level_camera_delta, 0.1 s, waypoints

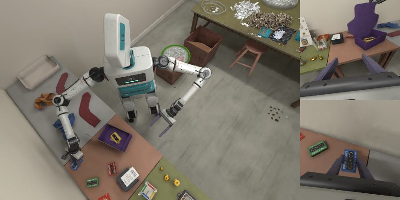R -662 1206 50, -26 84 -48, -86 3 52, 53. L -37 1151 286, -68 47 -57, -64 0 77, 99. Base. Camera 1280, -6 90 43, 100 7 0

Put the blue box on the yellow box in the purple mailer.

R480471595510467487496 L500500500 B500500500
